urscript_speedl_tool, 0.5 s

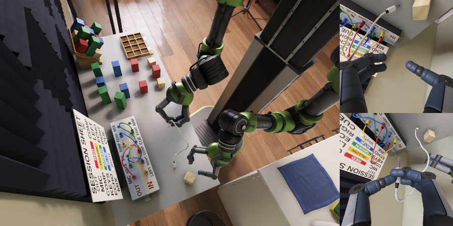R 43 640 278, -27 77 -57, 96 21 -17, 0, tips 0 -7 128, 12 -3 127, -12 13 132. L 149 765 148, -69 66 -31, 60 27 -76, 36, tips 0 27 129, 12 -27 131, -12 -26 131. Base. Camera 1747, 6 89 44, 100 -7 0

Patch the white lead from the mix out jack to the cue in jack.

speedl(in_tool([0.007, -0.021, -0.029, -0.03, 0.10, 0.09]), a=5) # right
rq_move(255) # right
set_thumb([0.000, 0.000, 0.000]) # right
set_index([0.000, 0.000, 0.000]) # right
set_middle([0.000, 0.000, -0.002]) # right
speedl(in_tool([0.103, -0.067, 0.079, -0.06, 0.18, 0.54]), a=5) # left
rq_move(181) # left
set_thumb([0.000, 0.000, 0.000]) # left
set_index([0.000, 0.000, 0.000]) # left
set_middle([0.000, 0.000, 0.000]) # left
set_base([0.000, 0.000, 0.000])
